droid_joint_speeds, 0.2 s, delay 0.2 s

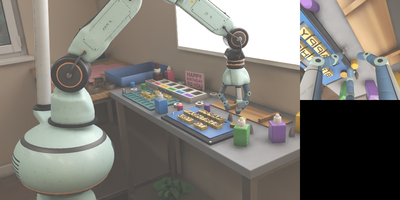R joints 25 33 91 4 48 35, 475 -232 58, 0 -1 -100, 46 -89 0, 42, tips 0 -29 146, 26 14 147, -25 15 146. Torso joints 259. Base. Camera -303 -1029 471, 45 84 -31, 86 -50 -9

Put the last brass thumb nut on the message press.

[-0.09, 0.04, -0.10, -0.03, 0.05, -0.58, 0.70, 0.000, 0.000, 0.000, 0.000, 0.000, 0.000, 0.000, 0.000, 0.000, 0.000, 0.000, 0.000, 0.00]
